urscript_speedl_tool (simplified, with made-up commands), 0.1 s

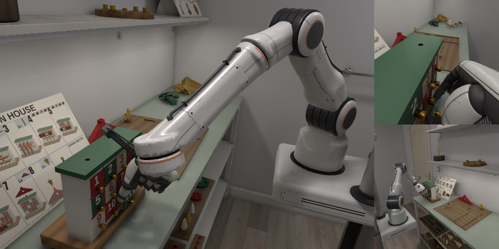R -125 469 649, -47 87 16, 35 2 94, 25, tips 21 34 177, 21 98 178, 9 64 89, -14 60 79, -31 59 72. Base. Camera 1427, 3 38 92, 100 -7 0

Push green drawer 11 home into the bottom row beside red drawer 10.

speedl(in_tool([0.000, 0.000, 0.000, 0.00, 0.00, 0.00]), a=5)
rq_move(236)
set_thumb([0.000, 0.000, 0.000])
set_index([0.000, 0.000, 0.000])
set_middle([0.000, 0.000, 0.000])
set_ring([0.000, 0.000, 0.000])
set_little([0.000, 0.000, 0.000])
set_base([0.000, 0.000, 0.00])
